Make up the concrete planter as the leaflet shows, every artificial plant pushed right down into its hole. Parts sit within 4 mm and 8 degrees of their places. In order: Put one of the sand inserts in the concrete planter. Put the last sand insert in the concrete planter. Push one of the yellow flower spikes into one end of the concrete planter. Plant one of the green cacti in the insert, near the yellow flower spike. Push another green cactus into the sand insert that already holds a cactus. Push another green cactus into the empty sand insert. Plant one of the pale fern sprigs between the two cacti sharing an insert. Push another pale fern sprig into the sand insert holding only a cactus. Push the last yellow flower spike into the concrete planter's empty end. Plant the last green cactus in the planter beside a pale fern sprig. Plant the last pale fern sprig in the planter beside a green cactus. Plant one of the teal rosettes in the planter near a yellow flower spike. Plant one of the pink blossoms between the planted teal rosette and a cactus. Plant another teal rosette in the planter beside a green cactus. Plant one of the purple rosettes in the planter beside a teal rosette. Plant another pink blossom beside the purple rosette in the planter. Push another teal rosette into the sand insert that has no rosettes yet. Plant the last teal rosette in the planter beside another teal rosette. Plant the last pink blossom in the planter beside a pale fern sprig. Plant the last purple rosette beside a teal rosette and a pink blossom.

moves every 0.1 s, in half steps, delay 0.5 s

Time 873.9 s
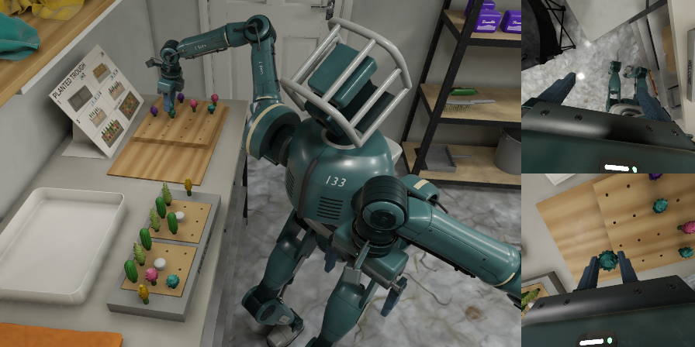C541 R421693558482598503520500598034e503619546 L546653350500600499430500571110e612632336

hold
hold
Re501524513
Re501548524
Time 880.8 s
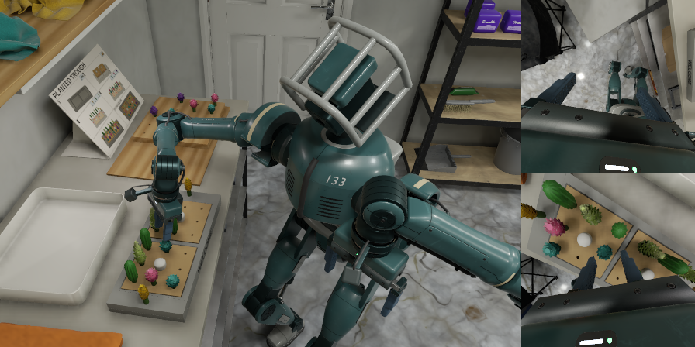C541 R436708430483598490445499584044e435677506 L546653350500600499430500571110e613632336

R470508615501526504500
R470510615503526506500e596450590
R469512616501528507500e601454575
R470510615501528507500e599460562
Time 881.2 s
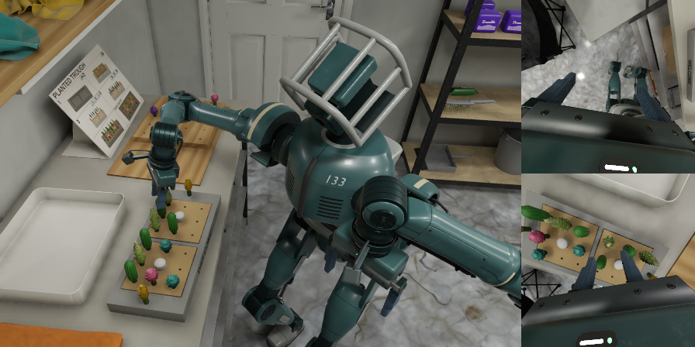C541 R431698449478597492458498591044e440669522 L546653350500600499430500571110e613632336

R469510613501528507500e593464548
R469510613501530507500e586472538
R470510615501530507500e579476528
R470510615501532507500e569482521
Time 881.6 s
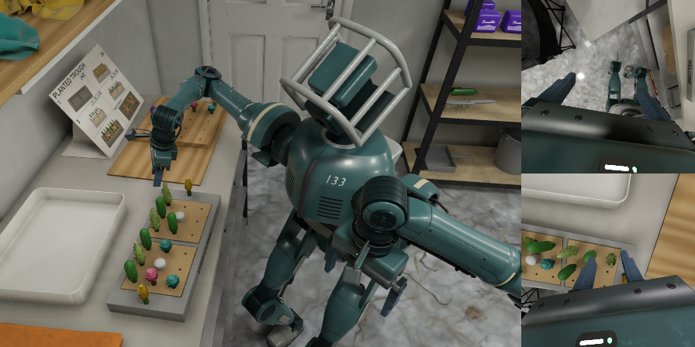C541 R425700473473596498476496597044e459658544 L546653350500600499430500571110e613632336

R470510615501530507500e558490515
R470510615500530508500
R470510615501530507500
R470510615501530507504
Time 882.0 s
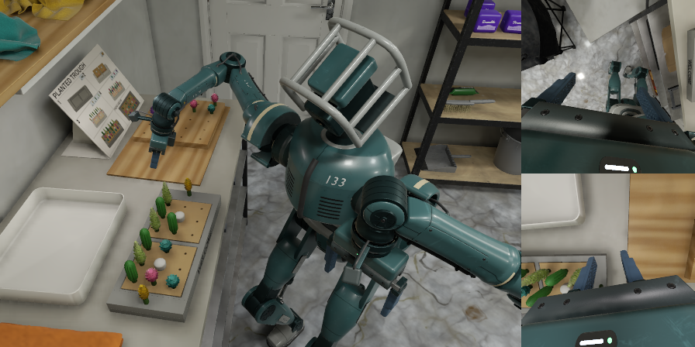C541 R418702497469595504497495600044e478651554 L546653350500600499430500571110e612632336

R472510613501530507500e521502504
R473510615501530507500e516506504
R472510616501528507500e508508503
R470510615501528507500e499508501
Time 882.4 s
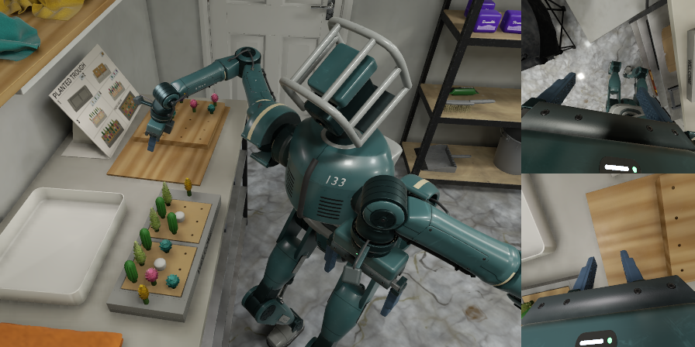C541 R412705522465593511520495598044e492648558 L546653350500600499430500571110e612632336

R472510613501526507500e493512501
R472510613500526506500
R472510613500524506500
R470510612500522506500
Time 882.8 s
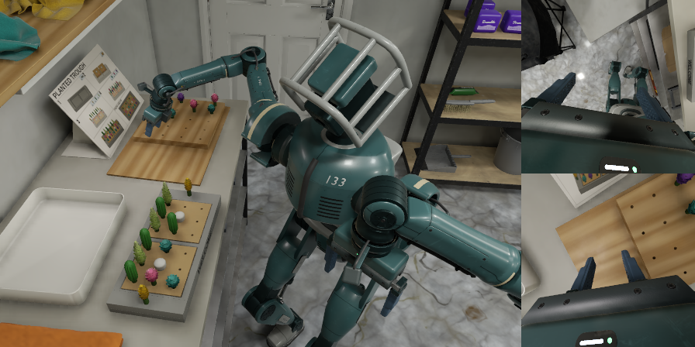C541 R407707546465591520540496591048e496648559 L546653350500600499430500571110e613632336

R470510612503520506500e465522496
R472512610501518504500e456526493
R473514600501516504500e453528490
R476516583501512504500
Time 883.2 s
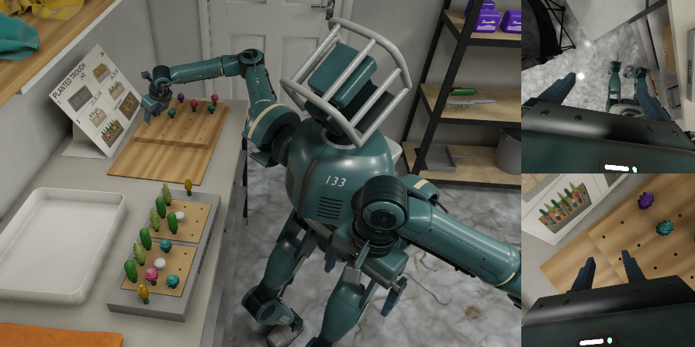C541 R401709570465590526557498582048e495650559 L546653350500600499430500571110e612632336

R483516557503508503500
R489512534501504501500
R493508513
hold
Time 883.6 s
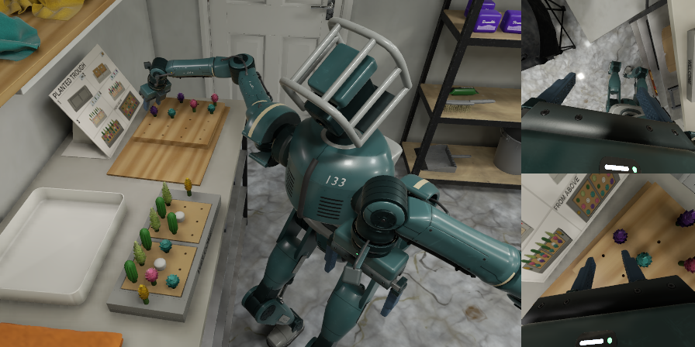C541 R395712593467589531568500573048e488654558 L546653350500600499430500571110e613632336

hold
hold
R500514500
R500528500
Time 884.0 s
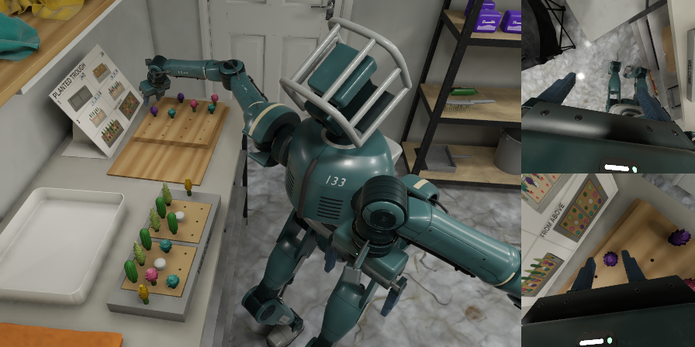C541 R393715604467588533572501569048e480658556 L546653350500600499430500571110e613632336

R499542499
R500548497
R501542499
R500528500
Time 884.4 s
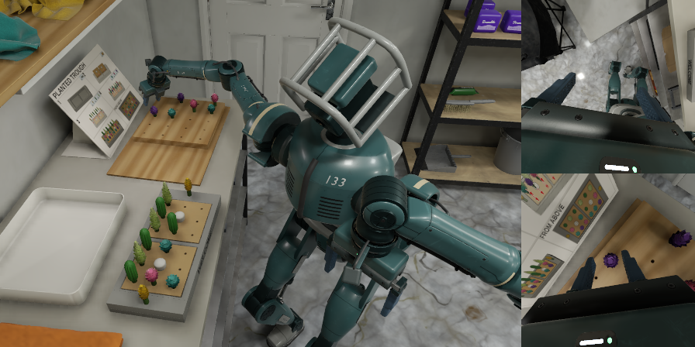C541 R392715604467588534572500570048e479658556 L546653350500600499430500571110e612632336

R500514500
hold
hold
R500498500500500500460
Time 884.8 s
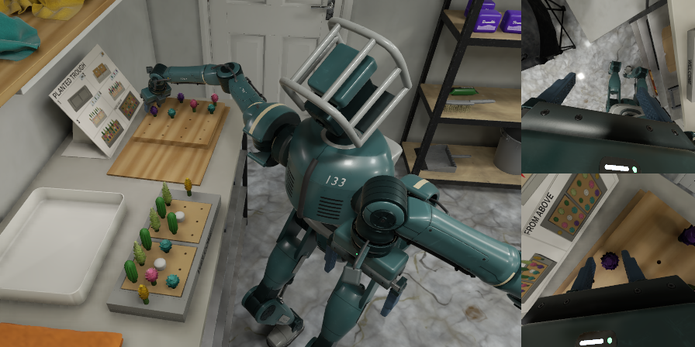C541 R392724604467588534572500570048e478661556 L546653350500600499430500571110e612632336

R500500500500500500460
R500500500500500500460
R500500500500500500462
hold
hold
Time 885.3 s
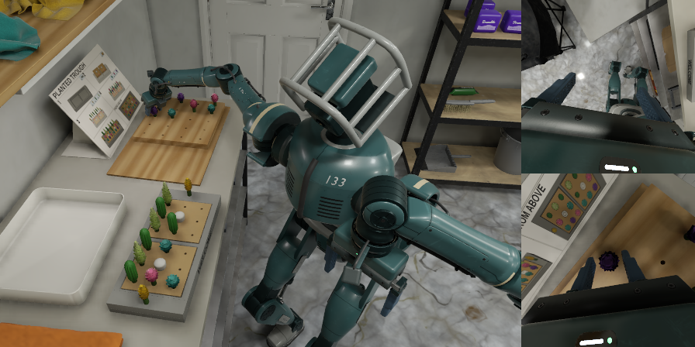C541 R392726604467588534572500570048e478662555 L546653350500600499430500571110e612632336

R500498500
R500484500
R500464500
R501438496500498500500e516484504
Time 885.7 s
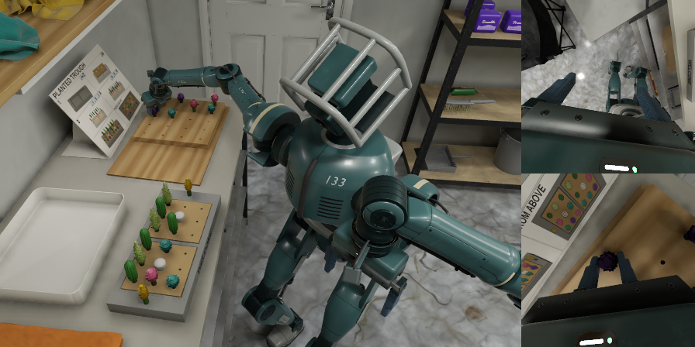C541 R392726604467588534572500570032e478662555 L546653350500600499430500571110e612632336

R503418486500494500500e521476507
R508410460500490500500e534468511
R511416432500486500500e545464511
R514438409500484500500e550468510
R517458395500482500500e548474508
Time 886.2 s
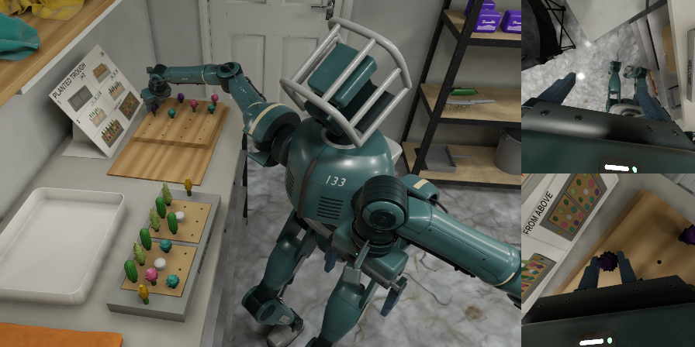C541 R392721604467588534572500570032e478660556 L546653350500600499430500571110e612632336

R518476385499480499500e540478506
R520486381499480499500e535484504
R520492381499478499500e528488503
R520494381497476500500e523494503
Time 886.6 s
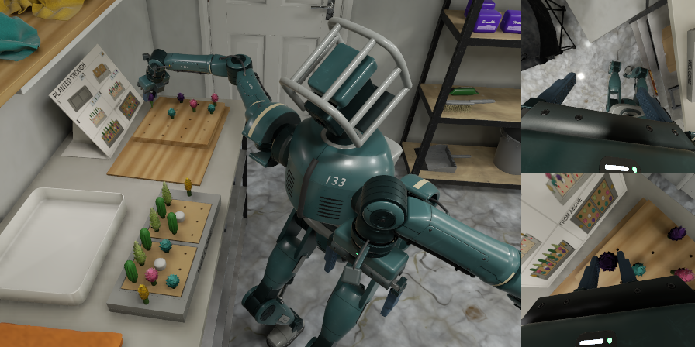C541 R394704594464588531566500575032e485654558 L546653350500600499430500571110e612632336

R518496380497476500500e516494501
R518496380499476499500e506496500
R520496378499474499500e499496499
R520496378499472499500e490500499
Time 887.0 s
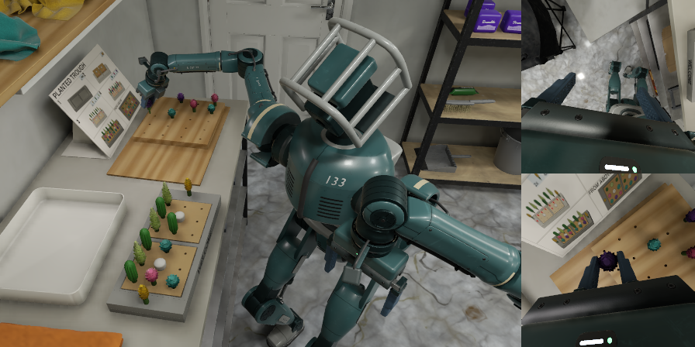C541 R398698571460588526555500583032e494649559 L546653350500600499430500571110e612632336

R521494380499474499500e484500499
R520494378499472499500e475502497
R520494381500472500500e466506494
R520494381500472500500
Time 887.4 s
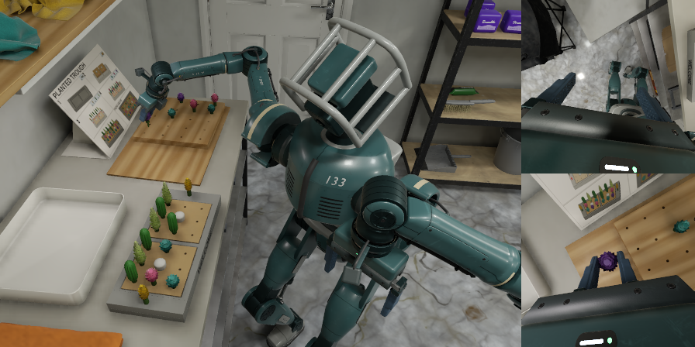C541 R402697546456588519540500592032e497647559 L546653350500600499430500571110e612632336

R521494380499472499500
R521494380499472499500
R521494380497472500500
R520494381499470501500
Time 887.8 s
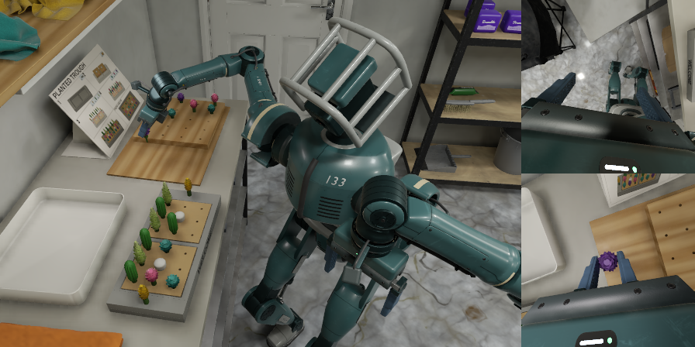C541 R406695521454588510521500598032e494647558 L546653350500600499430500571110e612632336

R522492384500470500500e414532462
R525492384500472500500
R530492383500474500500
R534494384500474500500
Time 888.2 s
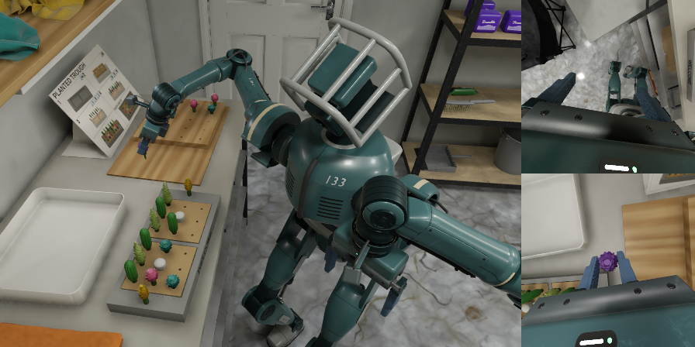C541 R410694496453588501501500600032e484649556 L546653350500600499430500571110e612632336

R537494387499474499500
R542494387499474499500
R548492390500474500500
R552492394500476500500
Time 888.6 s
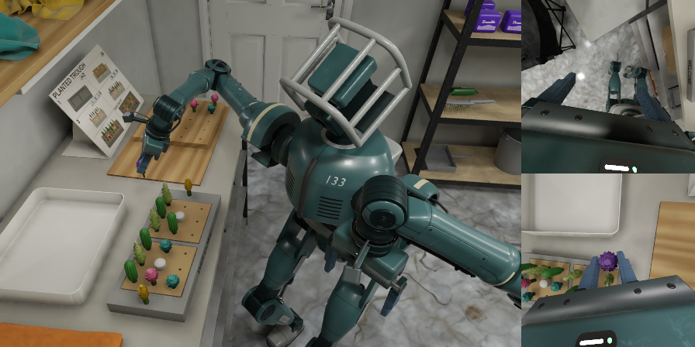C541 R415692472453588491481500598032e466654549 L546653350500600499430500571110e612632336

R562492395500476500500e443526378
R565496398500478500500e456500386
R568508404499480501500e469484398
R568526409499480499500e479478414
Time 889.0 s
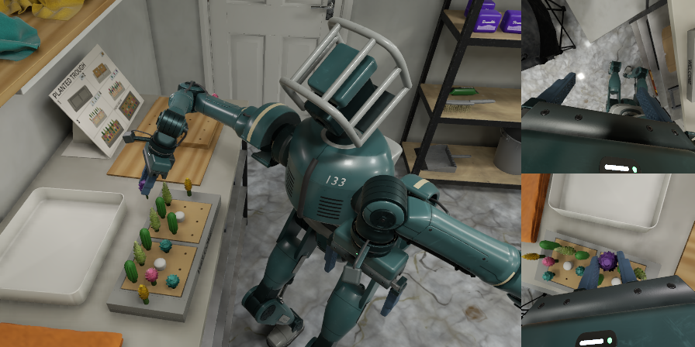C541 R423690448456588482463500593032e446666531 L546653350500600499430500571110e612632336

R558556425499480499500e490498434
R544582445499482499500
R530596465499486499500
R516588482499488499500
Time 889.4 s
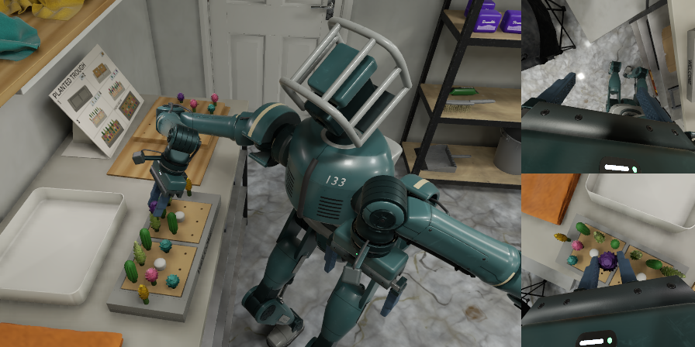C541 R436689426459588476448499585032e434671507 L546653350500600499430500571110e612632336

R507566493500492500500
R501542499500496500500
R500518500500498500500
hold
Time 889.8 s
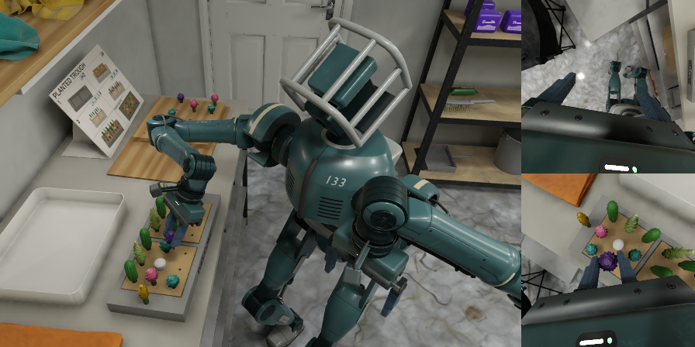C541 R447702412463588471437499578032e431671492 L546653350500600499430500571110e612632336

R500500500
hold
R500502500
R500508500
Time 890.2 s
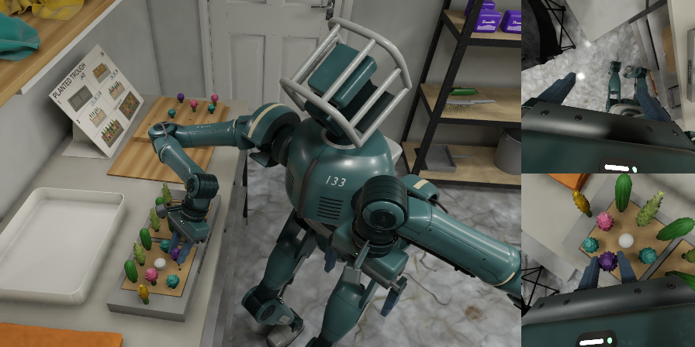C541 R448714410464588469434499575032e432678492 L546653350500600499430500571110e612632336

R501516501
R501520501
R501524501
R500526500
R500528500
R500526500
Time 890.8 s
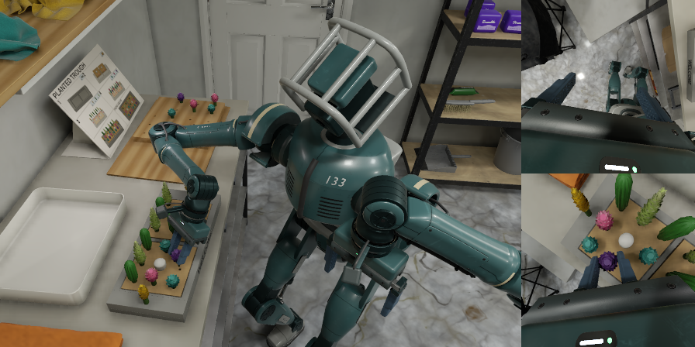C541 R448715410464588469434499575032e432678493 L546653350500600499430500571110e612632336

R500520500
R500512500
hold
hold
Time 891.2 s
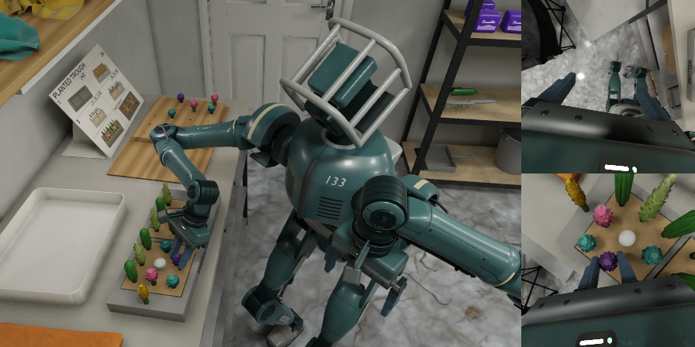C541 R448720410464588469434499575032e433681493 L546653350500600499430500571110e612632336

R500508500501500499510
hold
hold
hold
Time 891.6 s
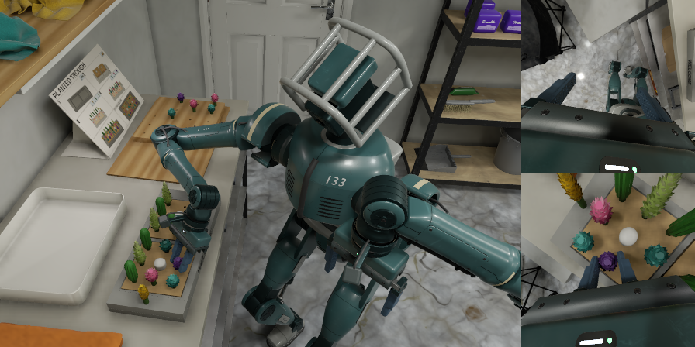C541 R448723410464588469434499575032e433682494 L546653350500600499430500571110e612632336

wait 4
R500488500
R500468500499500501500
R499440501499502501500
R496414504500504500500
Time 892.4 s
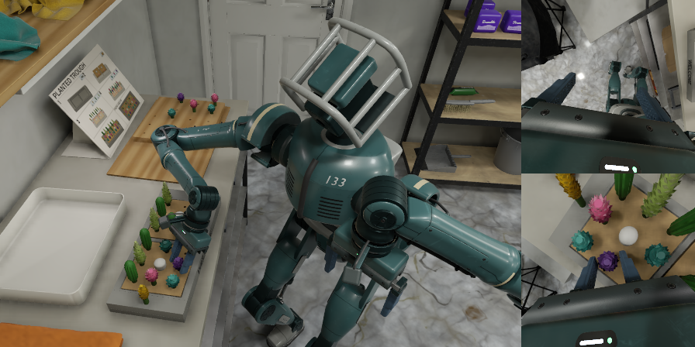C541 R448725410464588469434499575042e433682494 L546653350500600499430500571110e612632336

R487404518499508499500
R473412541500514497500
R455436568500520497500
R444468585499522496500
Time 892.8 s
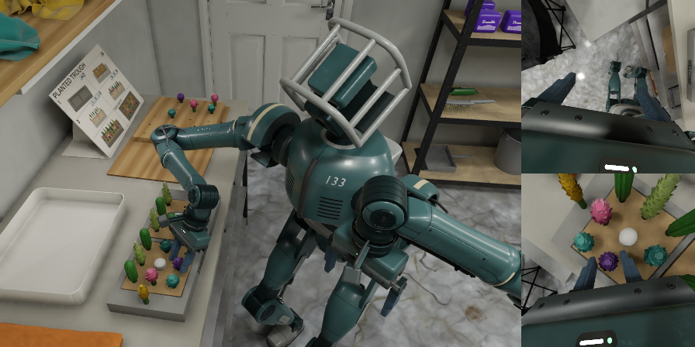C541 R448722410464588469434499575042e433681494 L546653350500600499430500571110e612632336

R437490598499522496500
R437500601499524496500
R438504599499526496500
R442504600500528494500
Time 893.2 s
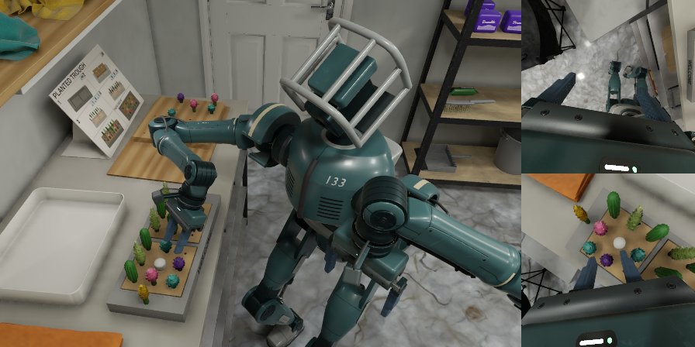C541 R445704415463588470438501579042e432673496 L546653349500600499430500571110e612632336

R446504605500528494500
R453504609499530496500
R462504612499532496500
R468504615500532494500e584472569
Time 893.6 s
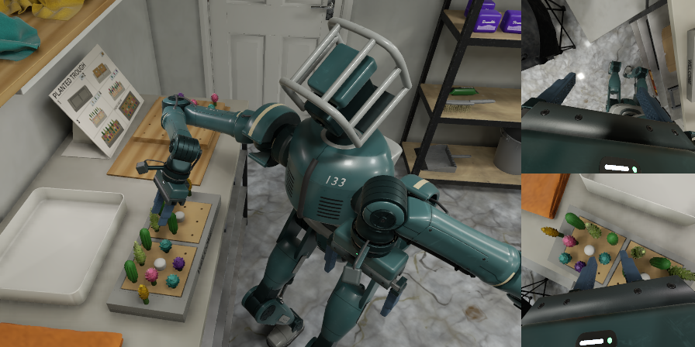C541 R433699434461589475452503588042e439669519 L546653350500600499430500571110e612632336

R478504613499532493500e586476561
R487504617497534494500e593476554
R497504619499534496500e595480547
R506504619499534493500
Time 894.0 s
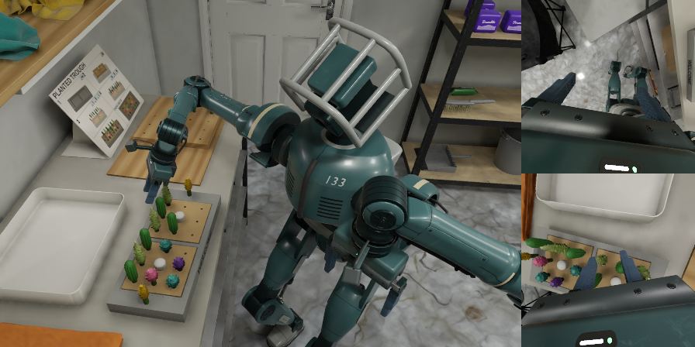C541 R422700455460590482471506595042e453662539 L546653350500600499430500571110e612632336

R513504617499536493500
R521506617499536493500
R527504615499536493500
R528504616499536493500e589496513
